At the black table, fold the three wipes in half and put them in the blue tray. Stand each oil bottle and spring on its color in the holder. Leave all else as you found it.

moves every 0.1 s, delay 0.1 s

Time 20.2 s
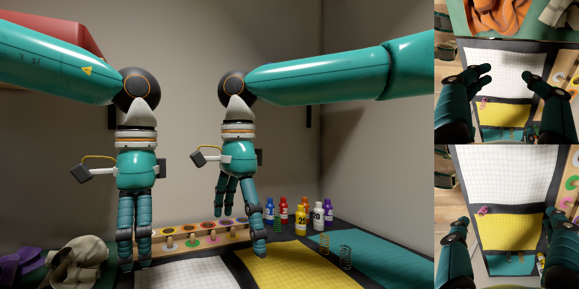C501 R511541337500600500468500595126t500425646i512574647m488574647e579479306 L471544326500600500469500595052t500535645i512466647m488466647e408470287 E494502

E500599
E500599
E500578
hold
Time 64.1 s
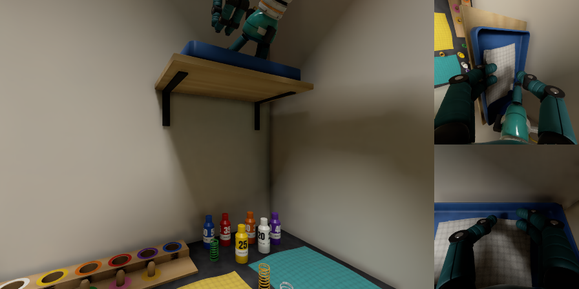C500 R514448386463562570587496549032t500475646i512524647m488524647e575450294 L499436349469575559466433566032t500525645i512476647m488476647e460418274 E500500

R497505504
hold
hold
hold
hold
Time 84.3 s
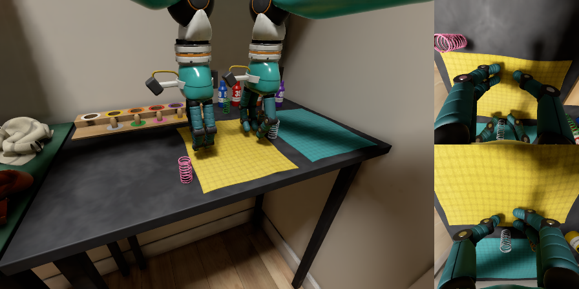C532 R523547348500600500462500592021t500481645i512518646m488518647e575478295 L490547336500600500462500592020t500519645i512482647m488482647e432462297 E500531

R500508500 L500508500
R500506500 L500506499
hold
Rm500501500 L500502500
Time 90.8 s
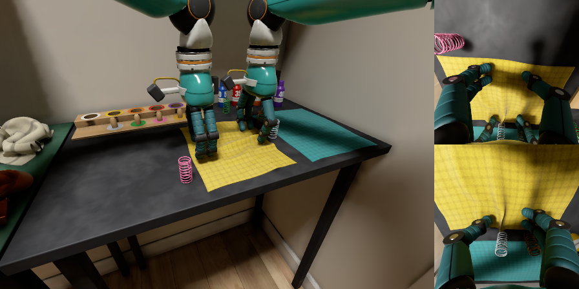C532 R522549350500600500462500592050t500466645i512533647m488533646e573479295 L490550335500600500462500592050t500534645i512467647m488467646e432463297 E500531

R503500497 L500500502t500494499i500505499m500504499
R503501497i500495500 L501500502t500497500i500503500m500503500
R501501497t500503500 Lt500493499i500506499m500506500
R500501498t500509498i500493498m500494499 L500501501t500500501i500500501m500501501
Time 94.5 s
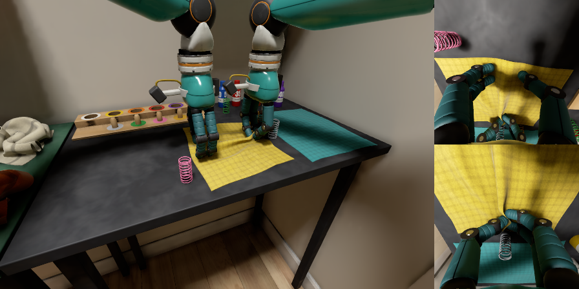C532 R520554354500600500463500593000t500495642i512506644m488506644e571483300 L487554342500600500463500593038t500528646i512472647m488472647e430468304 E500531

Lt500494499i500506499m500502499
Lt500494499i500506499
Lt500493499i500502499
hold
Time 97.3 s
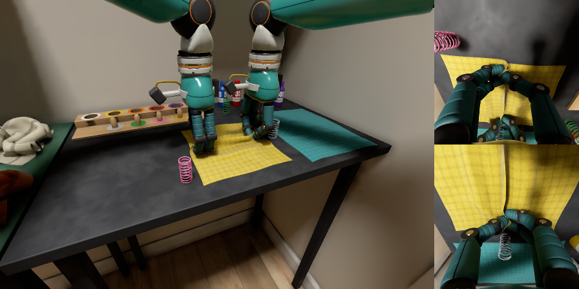C532 R523551348500600500462500592000t500495642i512506644m488506644e574480295 L490551336500600500462500592000t500499640i512488645m488490644e433465297 E500531

R498493499 L498493499
R497490500 L498490499
R497488499 L498488499
R498488499 L498488499
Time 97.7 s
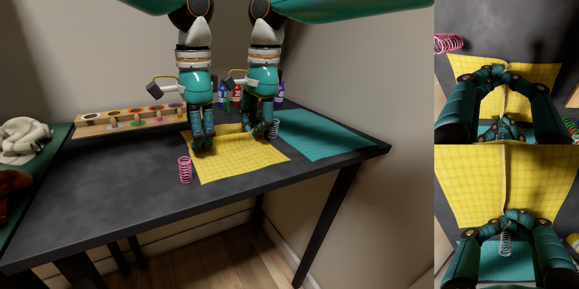C532 R523549348500600500462500592000t500495642i512505644m488506644e575479295 L489549336500600500462500592000t500499640i512488645m488491644e432463297 E500531

R499488500 L499487500
R499487500 L499487500
R499487499 L499487500
R499487499 L499487499
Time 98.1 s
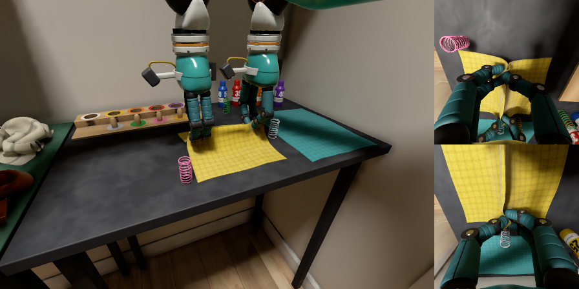C532 R522543348500600500462500592000t500495642i512505644m488506644e575476296 L489543336500600500462500592000t500499640i512488645m488491644e430459297 E500531

R500489500 L500488499
R500490500 L500489500
R500492500 L499492500
R500493500 L499494500
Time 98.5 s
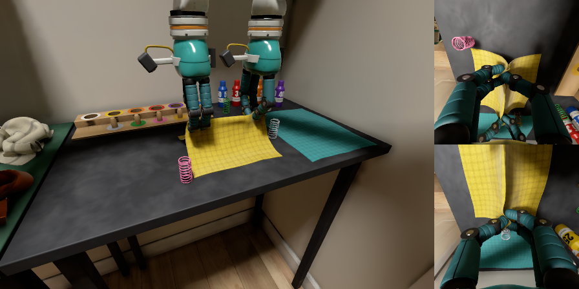C532 R522538347500600500462500592000t500495642i512505644m488506644e576474296 L489537335500600500462500592000t500499640i512488645m488491644e429456297 E500531

L500497500
hold
R500501500
hold
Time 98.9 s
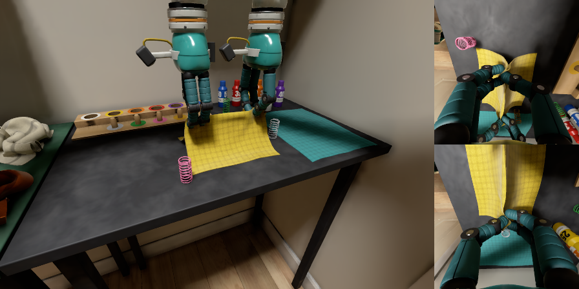C532 R522536347500600500462500592000t500495642i512505644m488506644e576473296 L488536335500600500462500592000t500499640i512488645m488491644e429455296 E500531

R500500500 L500500500
R500498500 L500498500
R499496501 L500496499
R499494502500499500500 L500494498
R499493502 L500492498500499500500
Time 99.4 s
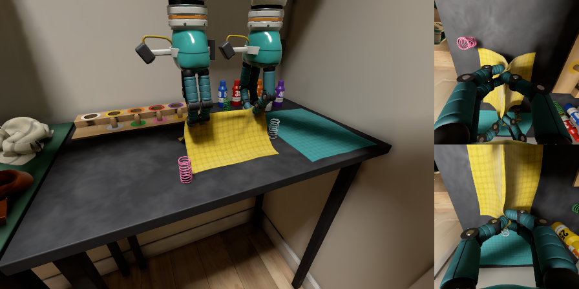C532 R521534348500600500462500592000t500495642i512505644m488506644e576472296 L488534335500600500462500592000t500499640i512488645m488491644e429455296 E500531

R499490502500499500500 L500490499500498500500
R499488502500498500500e499490501 L500489499
R499486501 L500487499500499500500
R499485501501499500500 L500484499500499500500
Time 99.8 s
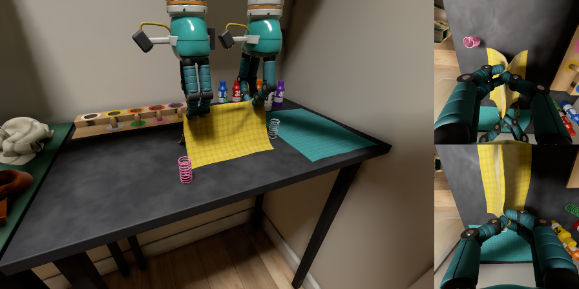C532 R521530349500600500459500591000t500495642i512505644m488506644e575470297 L489530335500600500460500592000t500499640i512488645m488491644e428453296 E500531

R498482500 L499482498501499500500
R498479499501500500500 L498479499501499501500
R498475499502500501500 L497475499501500501500
R498472499 L497473499502500501500
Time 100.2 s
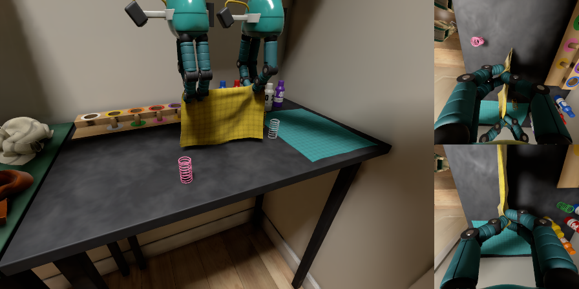C532 R520522348500600501459498591000t500495642i512505644m488506644e575466297 L488521334499600501459498591000t500499640i512488645m488491644e427448295 E500531

R497469498502500501500 L498469498502500501500
R498468499502500501500 L498468498502500501500
R499466499504500502500 L499466500504500502500
R500465499506499502500e509481497 L500465500505500503500
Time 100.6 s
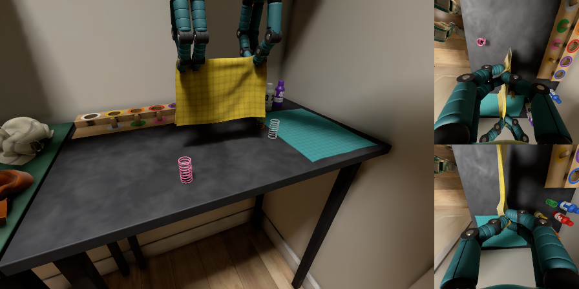C532 R519508348498600505459494591000t500495642i512505644m488506644e577460297 L487508334498600505459494591000t500499640i512488645m488491644e425441293 E500531

R501462500507499503500e511479496 L501462500507499503500
R501460501507499504500 L501460500507499504500
R502460501507500504500 L501460500507499504500
R502457501508500503500 L502457501508499504500e506473491
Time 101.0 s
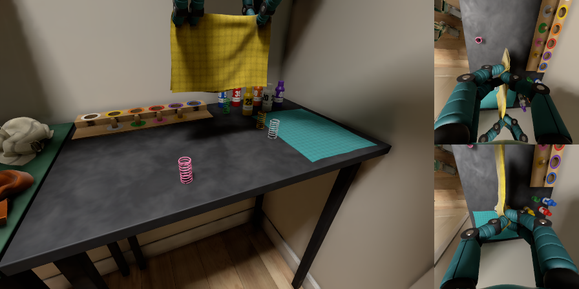C532 R519493348493599514458484590000t500495642i512505644m488506644e581452295 L487493334493599514459485590000t500499640i512488645m488491644e426431291 E500531

R502456502508499503500 L502456501508499504500e508473489
R502455502508499504500 L503455501508500504500
R503456503508499504500 L503456502508500504500
R503457504508499504500 L503457502508499504500
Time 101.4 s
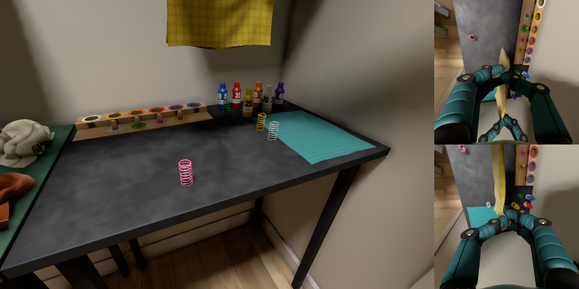C532 R520473349487595527459470586000t500495642i512505644m488506644e584444292 L488472335487595527459470586000t500499640i512488645m488491644e429421286 E500531

R503454504508500504500 L504455502508499504500
R503454503508500504500 L504455502509499504500
R503456503508499504500 L503456503509499504500
R502458504509499504500 L503457503509500504500
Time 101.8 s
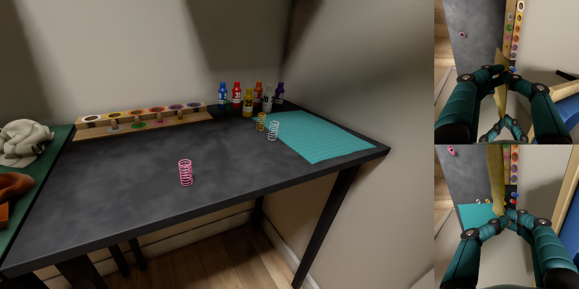C532 R521453351481590538460457581000t500495642i512505644m488506645e586436290 L490453336481590538460457581000t500499640i512488645m488491644e434412282 E500531

R503457505510500504500 L504457504509500505500
R503456505510500505500 L504456504510499505500
R504456506511499505500e503484493 L505456505511499505500
R504457507511499505500e502484492 L504458506511500505500e519485485
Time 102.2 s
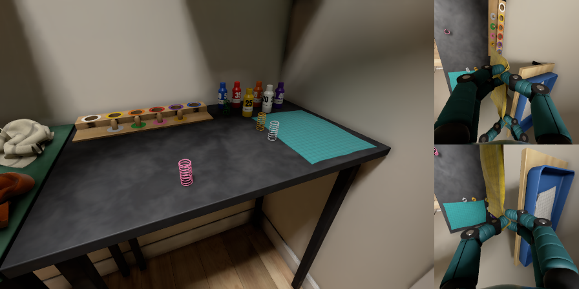C532 R522433353474582551463443574000t500495642i512505644m488506645e586430288 L491433338475583550463444574000t500499640i512488645m488491644e441404277 E500531

R504459508510499505500 L504460508511500506500
R503460508510500505500 L504460508511499505500
R502467508510500505500 L503467508510499505500
R502473509510500505500 L502473509509500505500
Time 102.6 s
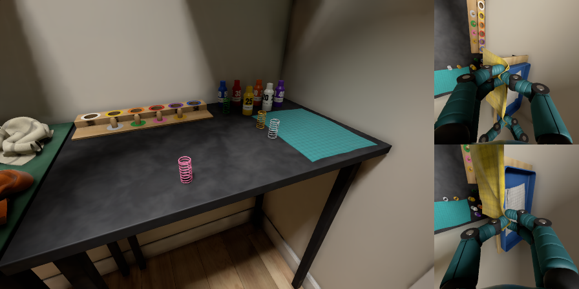C532 R524414357468572562467430564000t500495642i512505644m488506645e586422285 L492414341468572562467430564000t500499640i512488645m488491645e449398271 E500531

R501478510509500504500 L502477509509500504500
R500481510507499504500 L501481509508500504500
R499483511507499503500 L500484510507500504500
R498485511506499503500 L499486512506499503500
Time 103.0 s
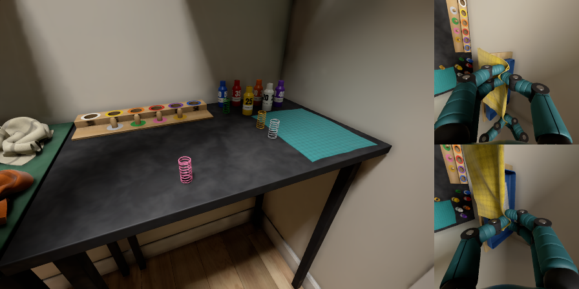C532 R524404362463561570472421555000t500495642i512505644m488506645e585421284 L493404346463561570472421555000t500498640i512488645m488491645e455396268 E500531

R497488512505499503500 L498488512506499502500
R498490513505500503500 L498490512505500502500
R498491512505500502500 L498491512505500503500
R497493511505500502500 L498493511505500503500
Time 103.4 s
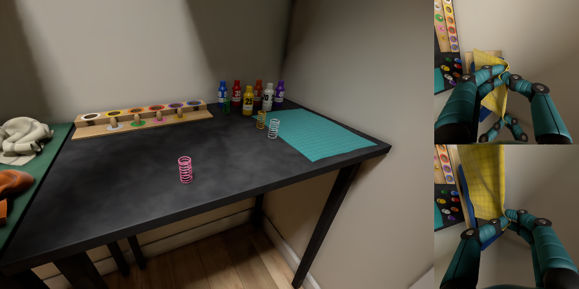C532 R523399367461554574475416548000t500495642i512505644m488506645e583420285 L492399351461554574475416548000t500498639i512488645m488491645e459397268 E500531

R497495511504500502500 L498494510504500502500
R497496510504500502500 L498496510503499501500
R498497509503499502500 L498497509503499501500
R499498507502499502500 L499498506503500501500
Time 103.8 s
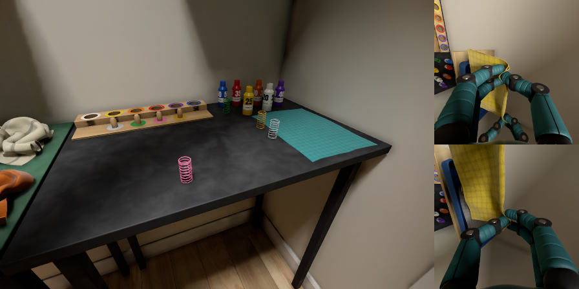C532 R522396372459548577477413543000t500495642i512505644m488506645e581420286 L491396355458549577477413543000t500498639i512488645m488491645e461398269 E500531

R499499504502500501500 L499499503
Lm500519490
hold
hold
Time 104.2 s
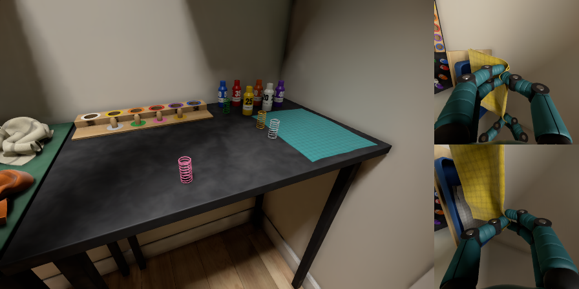C532 R521396373458546578478411541000t500495642i512505644m488506645e580421286 L490396357458547578477412541000t500498639i512488645m488491645e461398269 E500531

hold
hold
hold
hold
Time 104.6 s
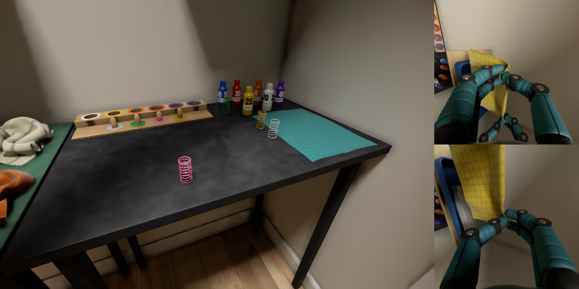C532 R521396373458546578478411541000t500495642i512505644m488506645e580421286 L490396357458547578477412541000t500498639i512488645m488491645e461398269 E500531

E500498
E500482
E500453
E500421
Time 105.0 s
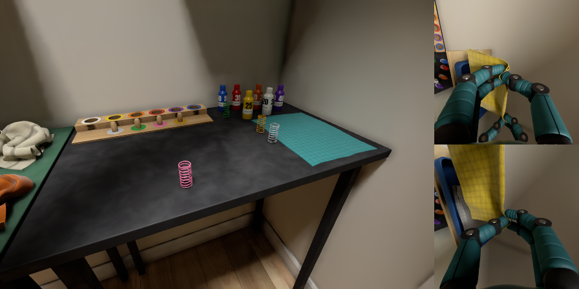C531 R521397373458546578478411541000t500495642i512505644m488506645e580422286 L490396356458547578477412541000t500498639i512488645m488491645e461399269 E500530

E500401
E500401
E500422
hold
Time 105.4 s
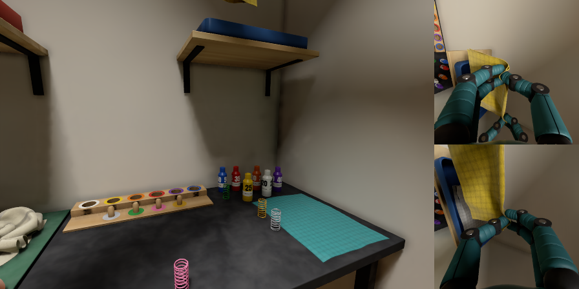C509 R521405377459546578478411541000t500495642i512505644m488506645e579431289 L490405360459547578478412541000t500498639i512488645m488491645e460408273 E500506

hold
hold
hold
hold
